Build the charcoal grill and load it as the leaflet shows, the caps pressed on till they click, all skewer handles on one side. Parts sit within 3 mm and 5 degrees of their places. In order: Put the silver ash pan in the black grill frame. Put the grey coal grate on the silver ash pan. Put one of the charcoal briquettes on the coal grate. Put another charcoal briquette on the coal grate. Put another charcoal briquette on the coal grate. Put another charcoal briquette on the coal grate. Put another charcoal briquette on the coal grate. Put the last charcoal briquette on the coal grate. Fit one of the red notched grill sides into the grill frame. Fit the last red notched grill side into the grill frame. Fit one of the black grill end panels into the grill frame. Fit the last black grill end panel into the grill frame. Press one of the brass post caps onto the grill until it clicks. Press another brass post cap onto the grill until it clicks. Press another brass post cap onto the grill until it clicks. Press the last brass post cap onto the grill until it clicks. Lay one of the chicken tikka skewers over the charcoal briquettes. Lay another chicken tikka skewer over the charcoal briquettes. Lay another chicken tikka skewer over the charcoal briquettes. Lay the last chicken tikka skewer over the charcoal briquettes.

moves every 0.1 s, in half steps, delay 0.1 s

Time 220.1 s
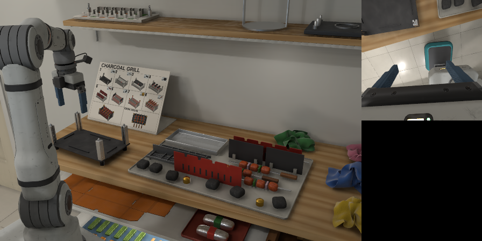C525 R402623545500600500580500441110e407548454

hold
B504500499
B513500498
B524500496
B535500493
B542499491
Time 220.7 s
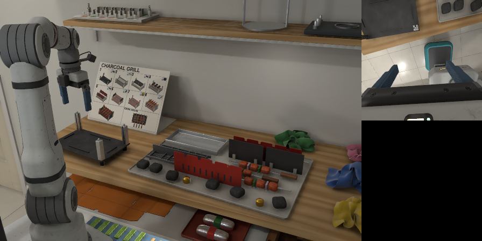C525 R406623550500600500580500440110e410548458

B546499488
B544499489
B539499490
B530499492
B519499495
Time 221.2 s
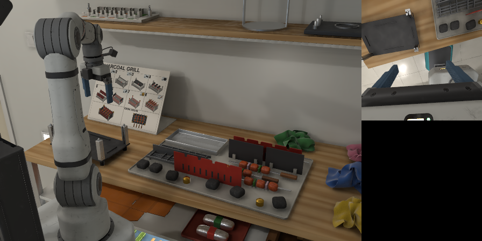C525 R422623567499600499579500438110e423548475

hold
hold
hold
hold
hold
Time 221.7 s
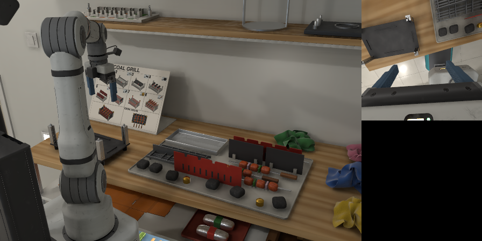C525 R424623570500600500578500438110e426548479

hold
hold
hold
R506494503 B500500500
R518490510500496500460
R543504522500488500460
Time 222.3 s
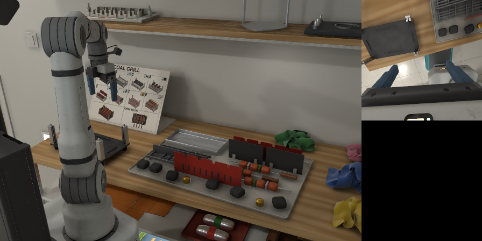C525 R424623570500600500578500438110e426548479

R567522535500478500460
R580532541500468500460
R583534543500462500460
R582532541500460498460
R583534543500458498460
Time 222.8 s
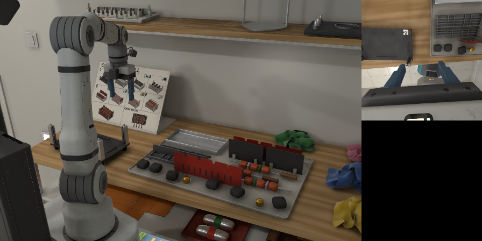C525 R442628579499600499591501459071e428549488

R581534543500458498460
R581534543500458500464
R579532542502458500500
R580532541502458500500
R579534542502460498500
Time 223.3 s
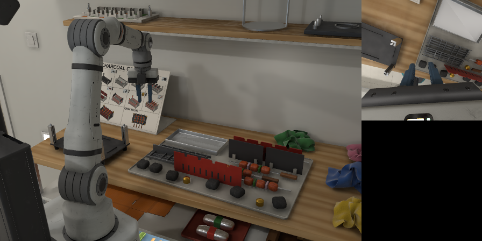C525 R462637590499600499600501494026e435553503

R579534544500460498500
R579534544500458498500
R581534543500458500500
R580534541502458500500
R579534544502460500500
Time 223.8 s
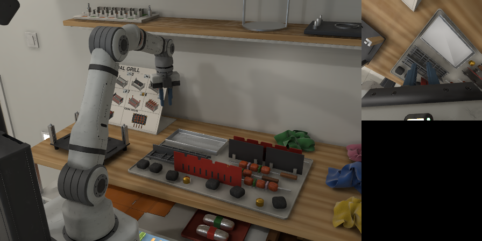C525 R482645601499600499595501530021e445561518

R577534544502460498500
R579534544500458498500
R579534542500458498500
R579536542500460500500
R574544540500460500500
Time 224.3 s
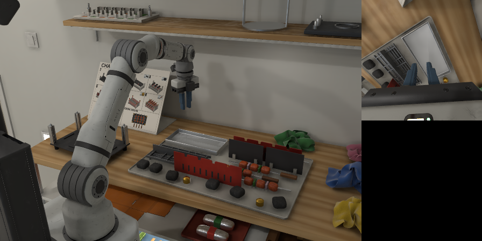C525 R502654611500600499579501562021e457574531

R570554537502458500500
R559570532502458500500
R546582526502462498500
R529584516500474498500
R513576508500484500500
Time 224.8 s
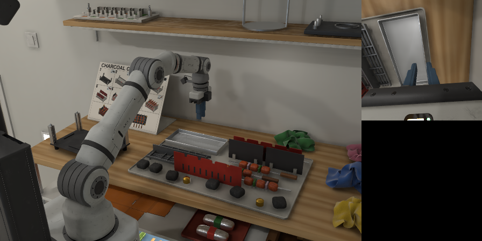C525 R517670620500600499553501585021e469591542

R504562501
R500548500
R500526500
R500508500
hold
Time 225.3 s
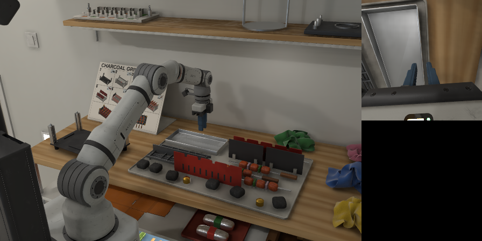C525 R518682620499600499549501587021e471598545

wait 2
R498508502
R499518504502500500500
R498532502
R500536500
R500534498
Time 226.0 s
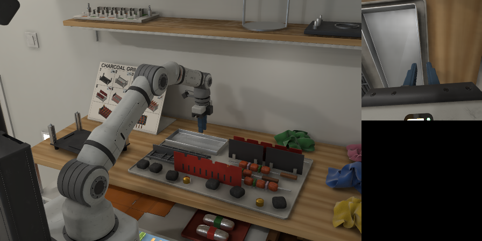C525 R518686621500600500549500587021e471599546

R500526502
R500514500
hold
hold
R500498500500500500479
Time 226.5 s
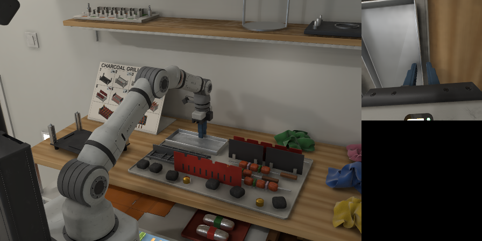C525 R518692621500600500549500587021e472601547

R500500500
hold
hold
hold
hold
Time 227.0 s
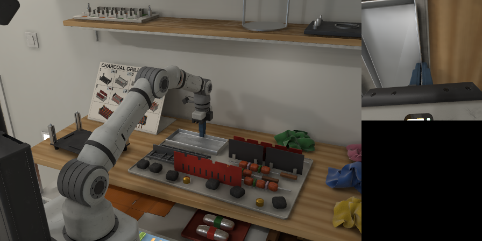C525 R518692621500600500549500587003e472601547

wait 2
R498478500
R492454501
R476424499
R458408500
R434410501498502500500
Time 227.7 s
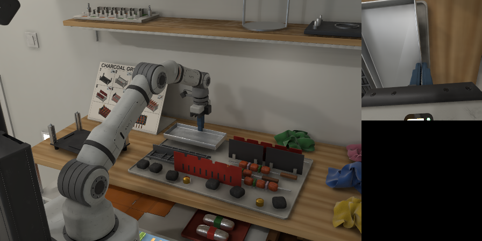C525 R515682621500600501549499587003e470597545

R415422502
R401440500
R397450500
R393458499498502500500
R391462499
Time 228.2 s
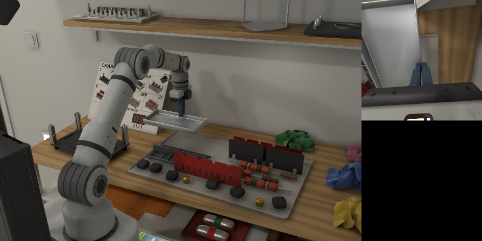C525 R493665621500600500550500586003e457582540

R389468497
R388472495
R386478494500502502500
R386482492
R385488490
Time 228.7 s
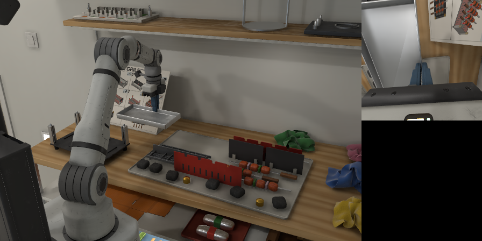C525 R464659621500600500552499585003e443573535

R386490492
R386492492498502500500
R386492492
R386494492
R386496492
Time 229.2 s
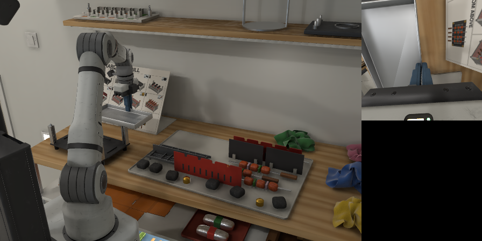C525 R436657618501600500553499585003e431568531

R386498492500500502500
R390500493500502502500
R404504493
R424508494
R447514495
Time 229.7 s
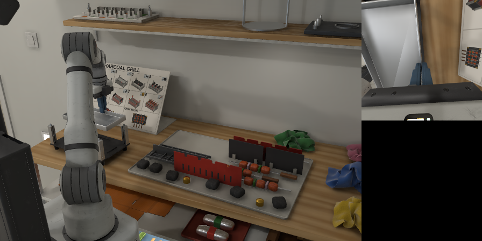C525 R409658617501600500554499584003e420567530

R463516497
R480512499
hold
R500498498498500502500
hold
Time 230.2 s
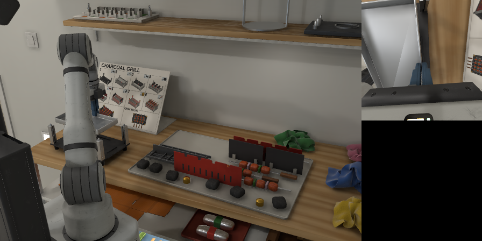C525 R403661616500600500554499584003e416568531

R502498500
hold
hold
R500514500496500501500
R498534500496500503500
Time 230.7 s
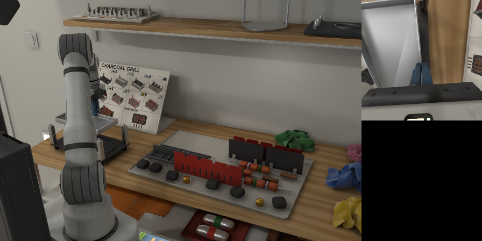C525 R403661616500600500554500584003e416568531

R498554502496500503500
R500564500
R500568498
R500568500
R500560500
